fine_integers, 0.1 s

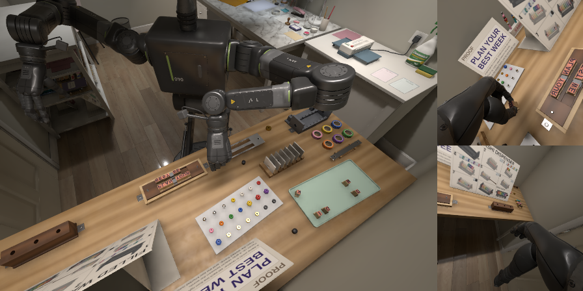R 318 -399 241, 0 0 -100, 100 0 0, 96, tips 15 -12 123, 21 106 124, 4 106 125, -13 107 122, -28 104 102. L 379 149 107, -6 -1 -100, -97 -22 6, 2, tips 15 -35 124, 16 -60 125, 7 -45 63, -10 -42 56, -22 -42 51. Base. Camera 721 218 694, -58 -9 -81, -15 99 0
31768,-39930,24114,-22203,-22188,53,9600,1494,-1207,12305,2110,10569,12422,397,10635,12531,-1253,10672,12161,-2815,10438,10222,37882,14867,10728,24163,-19314,-632,226,1530,-3540,12419,1583,-6028,12504,693,-4504,6258,-997,-4200,5628,-2184,-4189,5134,0,0,0

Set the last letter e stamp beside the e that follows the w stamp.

31794,-39970,24110,-22203,-22192,33,9600,1492,-1200,12307,2112,10562,12425,393,10631,12533,-1256,10666,12164,-2816,10434,10224,37546,8084,10580,27087,-16844,599,0,1667,-4690,12044,1741,-4975,12181,691,-4505,6248,-1026,-4186,5627,-2131,-4150,5159,-2,5,-3
